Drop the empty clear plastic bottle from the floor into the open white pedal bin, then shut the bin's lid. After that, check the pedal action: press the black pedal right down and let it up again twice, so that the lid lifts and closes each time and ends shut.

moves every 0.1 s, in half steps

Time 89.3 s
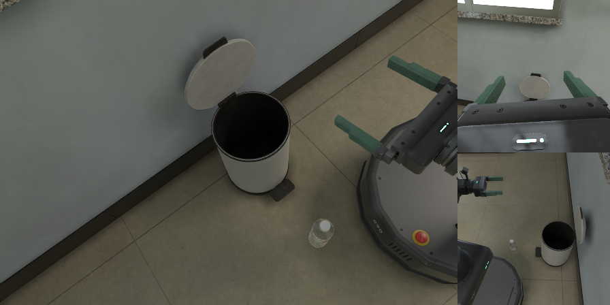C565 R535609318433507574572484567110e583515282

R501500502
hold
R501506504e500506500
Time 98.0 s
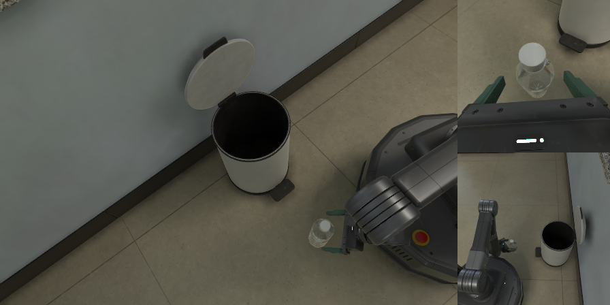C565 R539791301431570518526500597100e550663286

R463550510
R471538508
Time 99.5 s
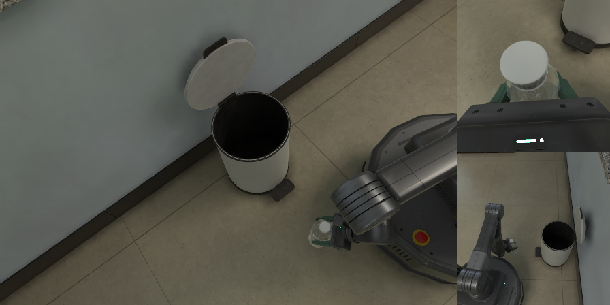C565 R534799303431570518525500597070e545671292

R500498500500500500497
hold
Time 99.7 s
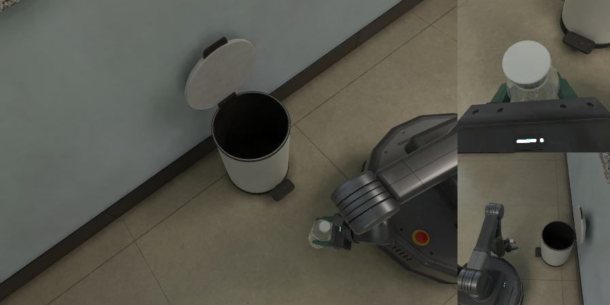C565 R534799303431570518525500597069e545671292

R500496500
R499484502499500498497
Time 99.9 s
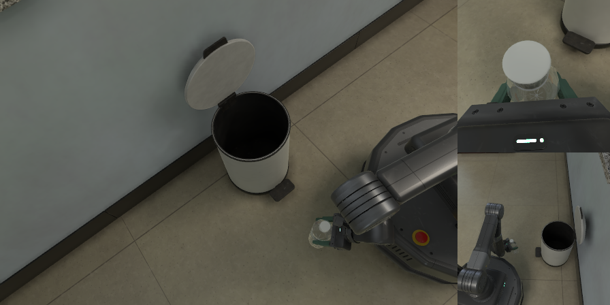C565 R534798303431570518525500597068e545671292

R499466502
R495436505499498498500
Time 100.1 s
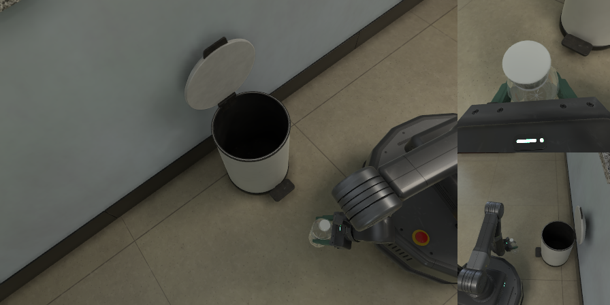C565 R533794303432571518525500597068e545667293

R491410513
R483396521499500498500
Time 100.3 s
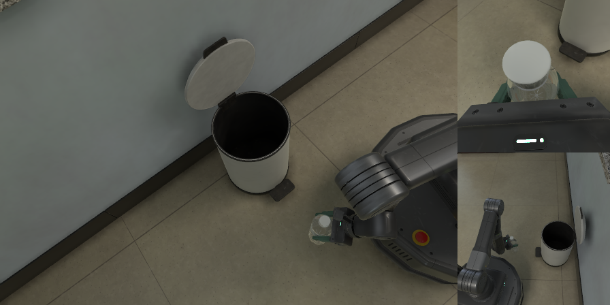C565 R532783305432572517525500597068e545657296

R479396529
R473398537500502500500
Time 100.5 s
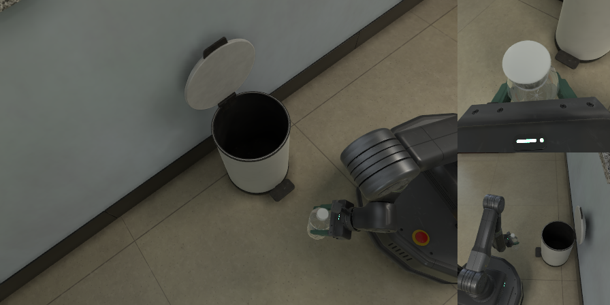C565 R530775307433572517525500597068e547644302

R470400542500504500500
R467402545500504500500
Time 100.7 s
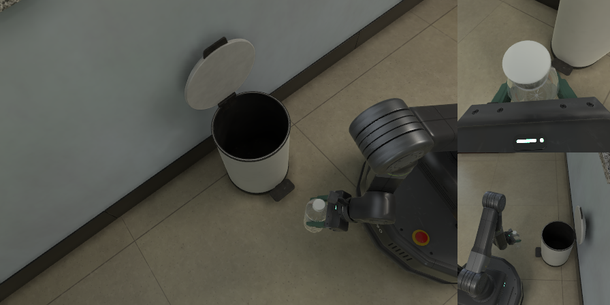C565 R527764311433572518526500597068e550632310

R465404545500504500500
R465404547501506502500
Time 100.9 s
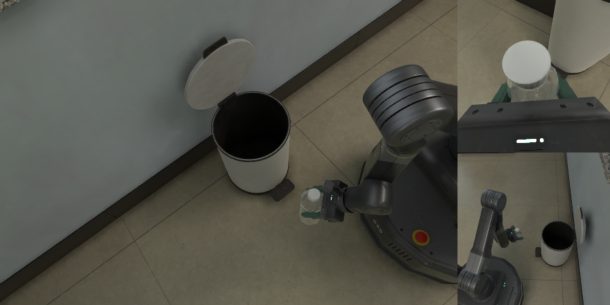C565 R522751317434572519528500596068e554621317

R463402548501506502500
R463404548501504502500
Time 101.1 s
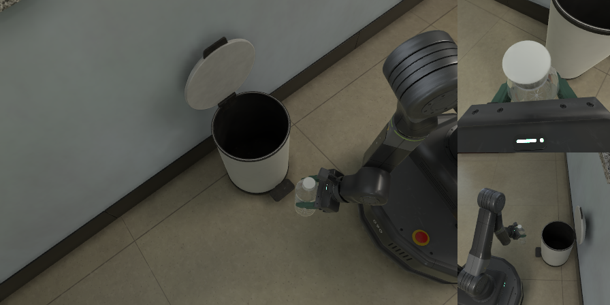C565 R518741323434572521530500595068e561611324

R465404547501506502500
R465404547501506502500
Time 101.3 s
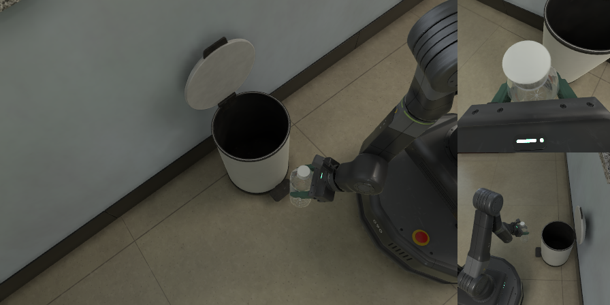C565 R515731327434571522532500595068e568602329

R465402547501506504500
R465404547501506504500
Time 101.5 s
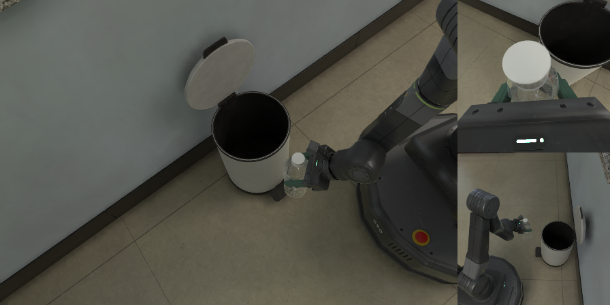C565 R511720333433571524534500594068e576595333

R463404548501506504500
R461408553501506504500
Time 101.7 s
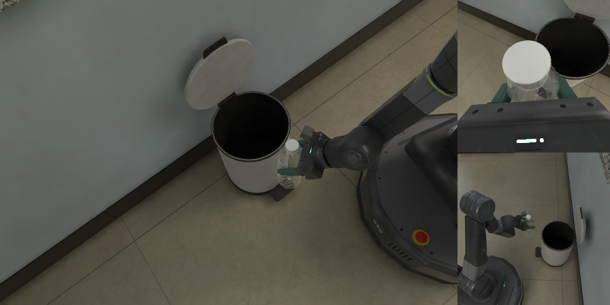C565 R508713336433570525535500594068e584590336

R456416560501508504500
R450434572501510504500
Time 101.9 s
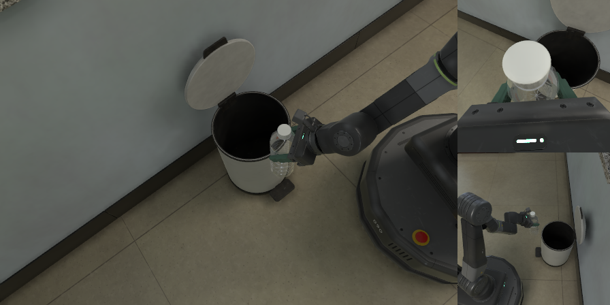C565 R502702345433569527538501592068e590586339

R444452582504510505500
R440474589504510507500
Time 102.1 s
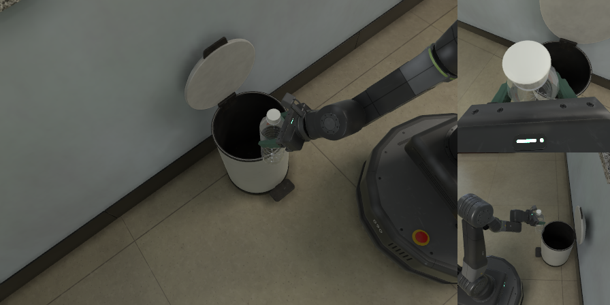C565 R496698354433567531542500591068e591586341

R439494594504512507500
R441512593504512507500
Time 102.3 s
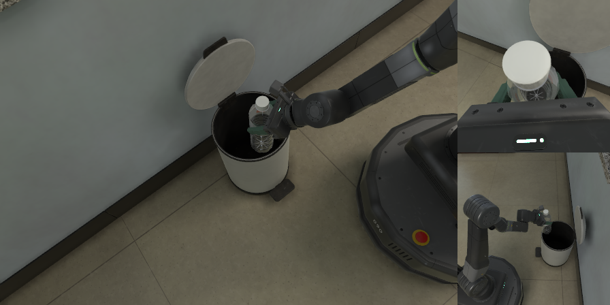C565 R489698364433565534546500589068e587588345

R444526588504512507500
R446540583504510505500
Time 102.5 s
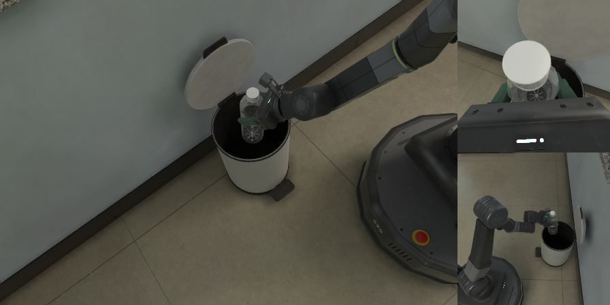C565 R484700371433564537549500587068e581592350

R453552576504510505500
R461566563502508506500
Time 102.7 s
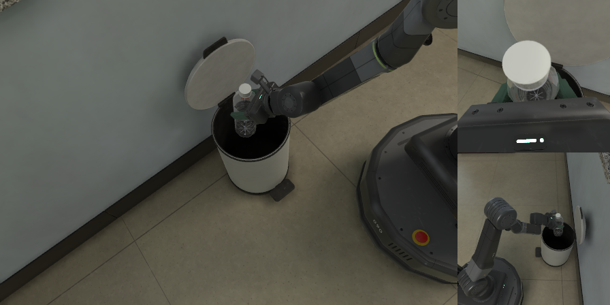C565 R478708381433562541552500585068e574598355

R470578548502506506500
R479584531503504503500
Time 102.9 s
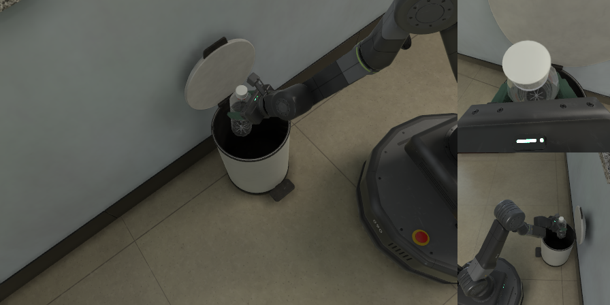C565 R475717386433561543554500584068e568604359

R488586518503504503500
R494588510
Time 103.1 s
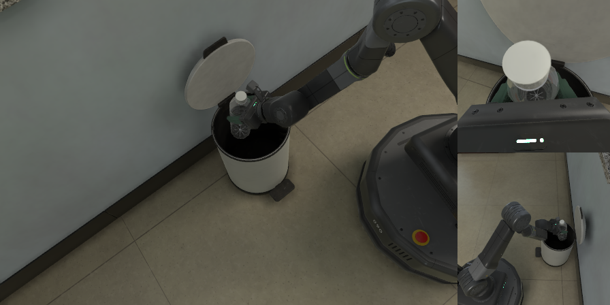C565 R474726388433560544555500583068e561611362

R498588507501502504500
R497586505
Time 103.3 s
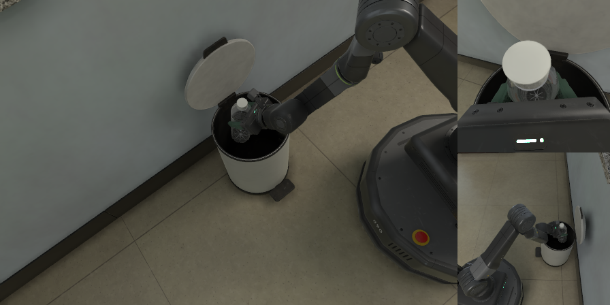C565 R473736388433559545556500583068e556618364

R499584504503502503500
R499566504
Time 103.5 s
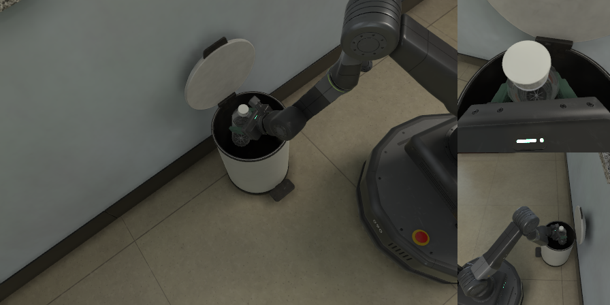C565 R473743389432558546556500583068e551626366

R501542502
R500518500
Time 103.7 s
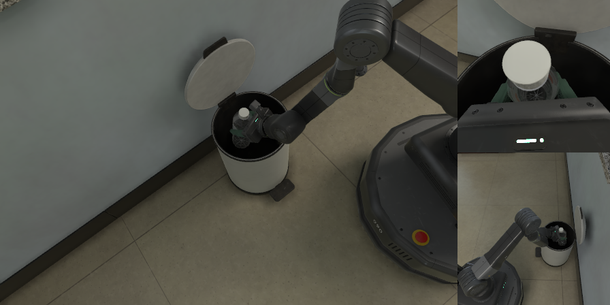C565 R473748389432557546556500583068e549630367

hold
hold
hold
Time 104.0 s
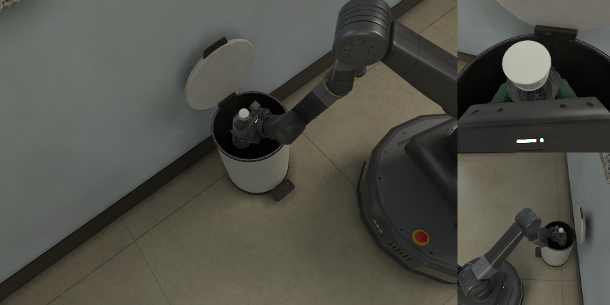C565 R473749389432557546556500583068e548631367

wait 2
R502496499
hold
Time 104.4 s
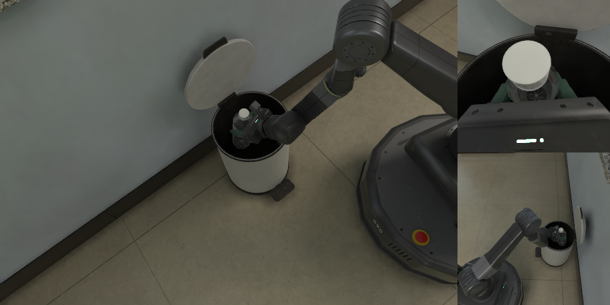C565 R473749389432558546556500583068e549631367

hold
hold
R500496500500500500536
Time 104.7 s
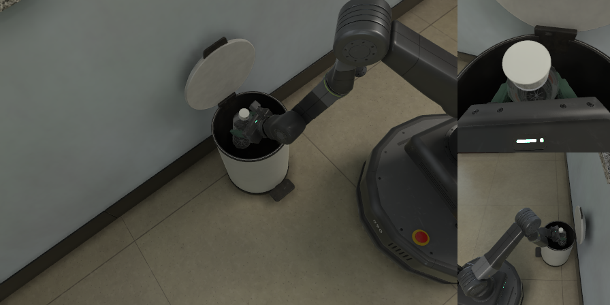C565 R473749389432558546556500583068e549631367

hold
hold
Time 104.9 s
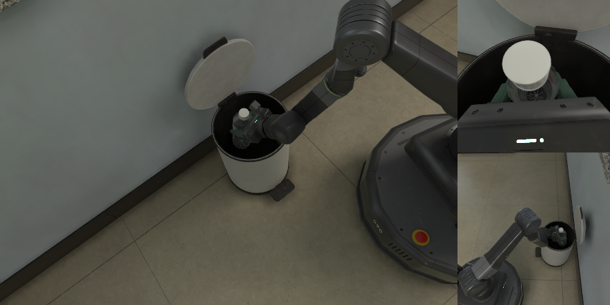C565 R473749389432558546556500583068e549631367

hold
hold
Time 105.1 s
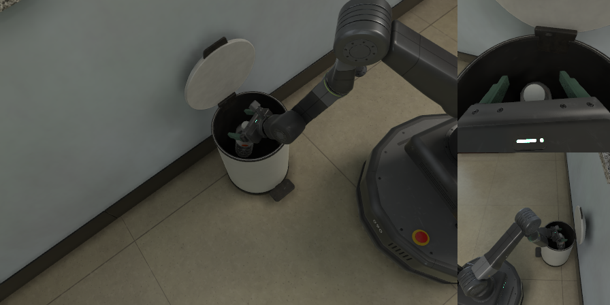C565 R473749389432558546556500583095e549631367

hold
hold
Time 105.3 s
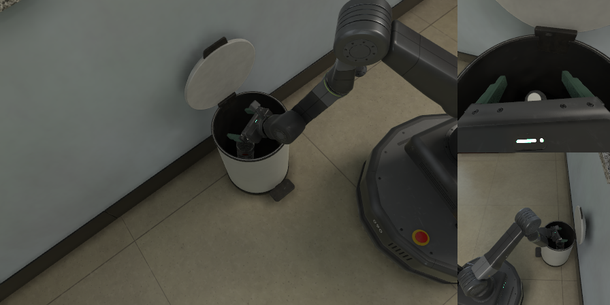C565 R473749389432558546556500583104e549631367

hold
hold
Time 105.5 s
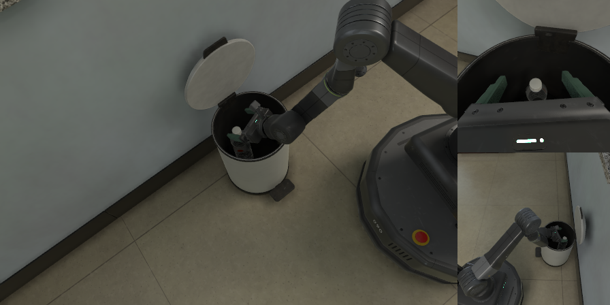C565 R473749389432558546556500583104e549631367

hold
hold
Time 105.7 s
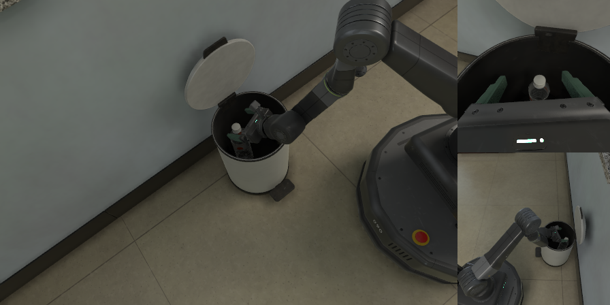C565 R473749389432558546556500583104e549631367

hold
hold
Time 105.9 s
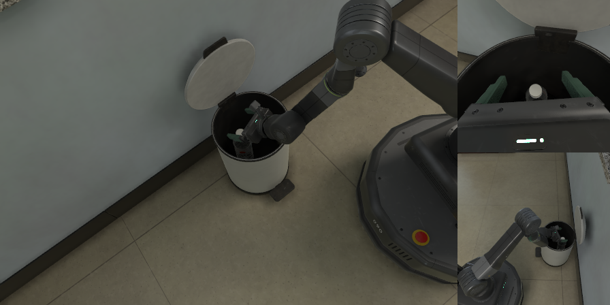C565 R473749389432558546556500583104e549631367

R501484502501502502460
R501464504501504502460
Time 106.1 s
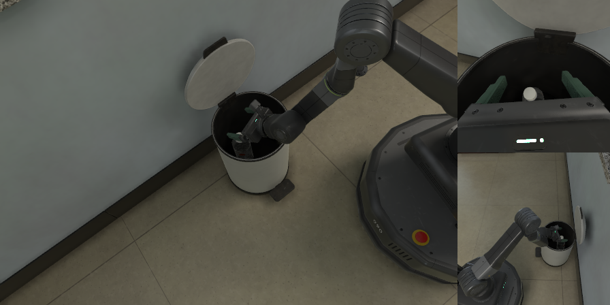C565 R473747389432557547557500582104e549630366

R500436506501506502460
R499412511501508502500
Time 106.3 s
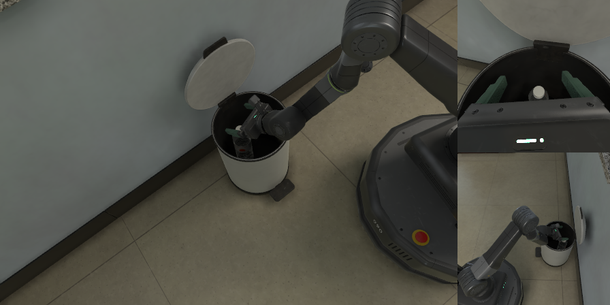C565 R473742390433557548558500581104e551626365

R499396511502512501500
R499392511502514501460
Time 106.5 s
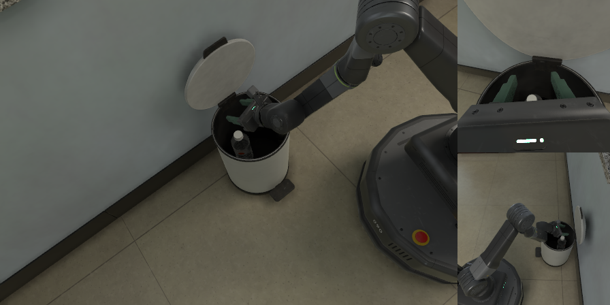C565 R473731391435556551562500579064e556618363

R499392511501516502460
R500390515500516500460
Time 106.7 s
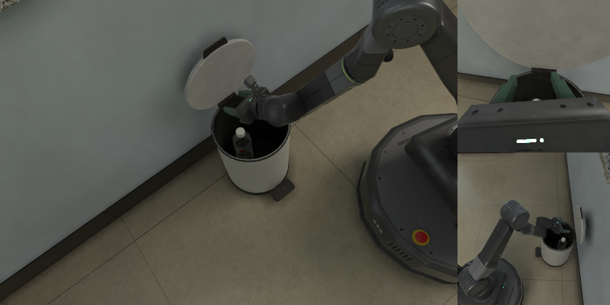C565 R472716393438556555567501574064e560611359

R499390513500516500460
R499390513500516500460
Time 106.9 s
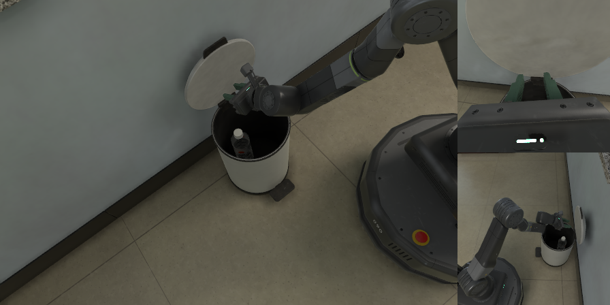C565 R472708394441556558570501571036e565605355

R501392510500514500464
R501392512500512500500
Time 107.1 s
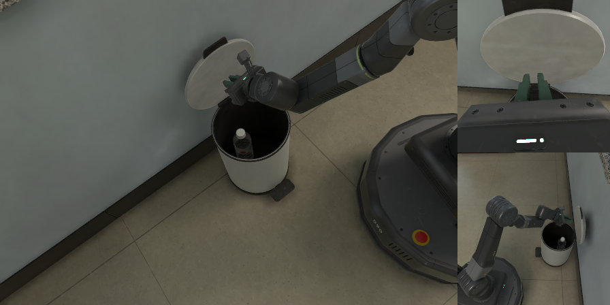C565 R472693395444556561574501567003e570600352

R499392511499510498500
R497390513
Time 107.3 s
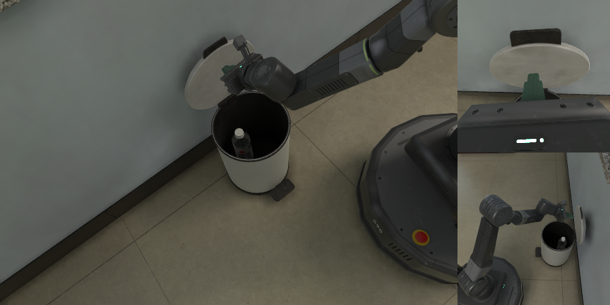C565 R472682396446557562576501565000e575596349

R494394514499502498500
R488400524498498499500
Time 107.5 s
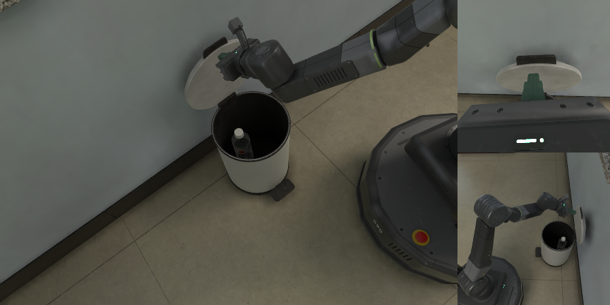C565 R471671398447558562576500565000e579593348

R474420542497494497500
R463444562497488497500
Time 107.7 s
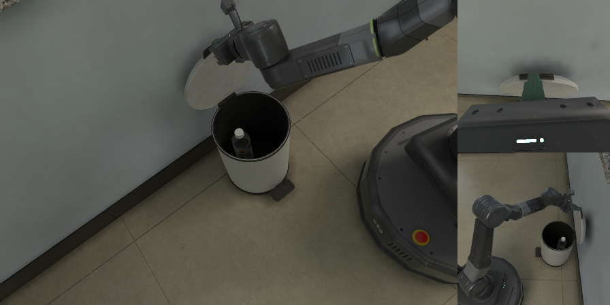C565 R468663403446559560574500567000e581592349

R461490561497484497500
R468522548499484498500
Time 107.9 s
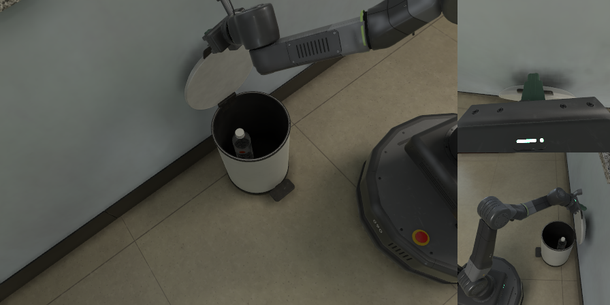C565 R463663410443561555570500572000e579594352

R478536527499486498500
R491530511500488500500
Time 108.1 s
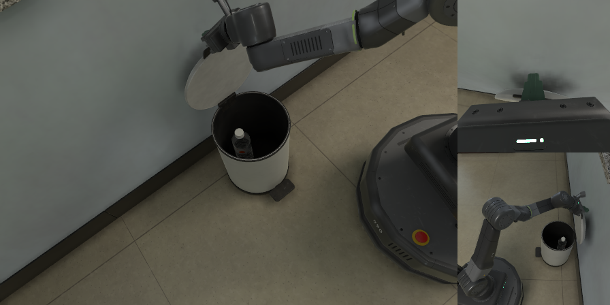C565 R461667412441561552566500575000e576596354

R505518495500492500500
R516506481
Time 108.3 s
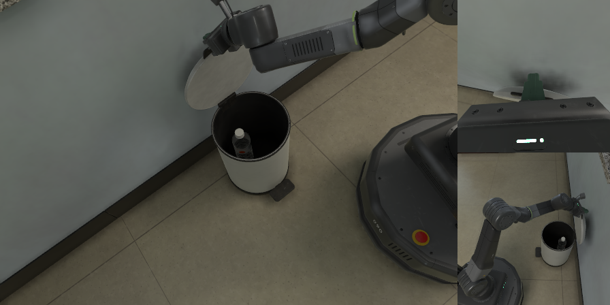C565 R462669411439561551564500577000e576596355

R526500466
R533502455
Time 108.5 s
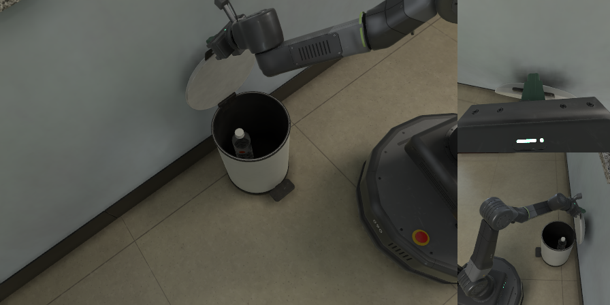C565 R465669407439561551564500576000e578595354

R539504447
R542508443
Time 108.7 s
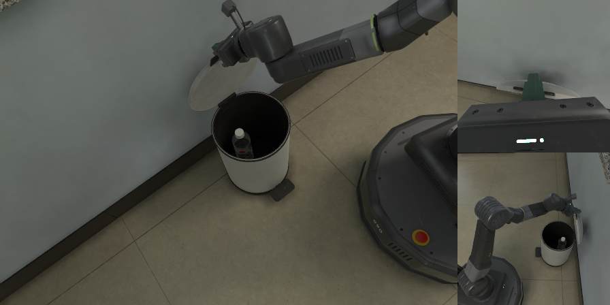C565 R468670403439561551564500577000e581592352

R545512440
R547516437
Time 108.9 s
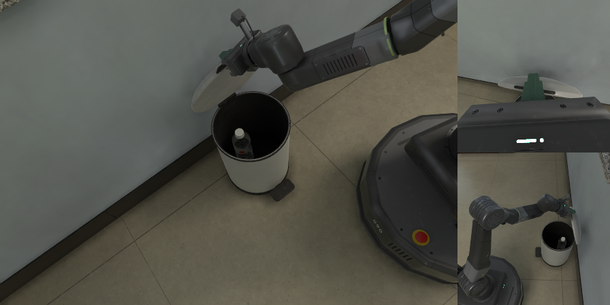C565 R472671396439561551564500576000e585590349

R545518440
R543520444
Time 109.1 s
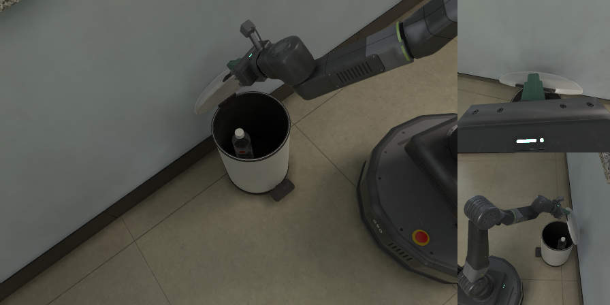C565 R478673388439561551564500576000e588588347

R532516458
R522510473
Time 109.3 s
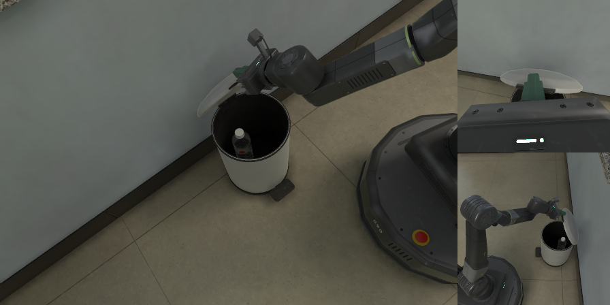C565 R481675384439561551564500576000e590587346

R511506487
hold
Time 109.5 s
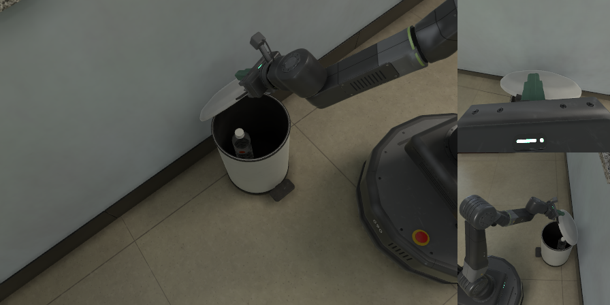C565 R482676383439561551564500576000e590586345

hold
hold
